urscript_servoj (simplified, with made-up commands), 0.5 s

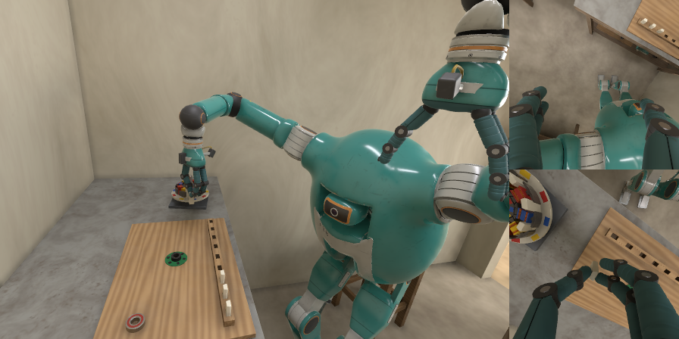R joints 131 102 -99 117 106 -85 -63, 431 -355 932, 0 1 -100, -23 97 1, 7, tips 0 -12 146, 12 16 146, -12 8 146. L joints 156 86 -71 114 -39 115 -13, 301 219 1180, 0 0 -100, 0 -100 0, 126, tips 0 75 145, 12 -74 147, -12 -74 147. Torso joints 381. Base. Camera 736 333 1286, -59 -73 -34, -80 60 8
right: servoj([2.2928, 1.7822, -1.7271, 2.0484, 1.8576, -1.4845, -1.0977])
right: rq_move(240)
right: set_thumb([0.000, -0.012, 0.146])
right: set_index([0.012, 0.016, 0.146])
right: set_middle([-0.012, 0.008, 0.146])
left: servoj([2.7250, 1.4939, -1.2416, 1.9979, -0.6750, 2.0084, -0.2289])
left: rq_move(0)
left: set_thumb([0.000, 0.075, 0.145])
left: set_index([0.012, -0.074, 0.147])
left: set_middle([-0.012, -0.074, 0.147])
set_torso([0.381])
set_base([0.000, 0.000, 0.0000])

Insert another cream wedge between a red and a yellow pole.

right: servoj([2.2001, 2.0045, -1.7040, 1.8725, 1.8197, -1.5385, -0.7090])
right: rq_move(246)
right: set_thumb([0.000, -0.011, 0.145])
right: set_middle([-0.012, 0.006, 0.146])
set_base([0.000, 0.000, -0.0002])
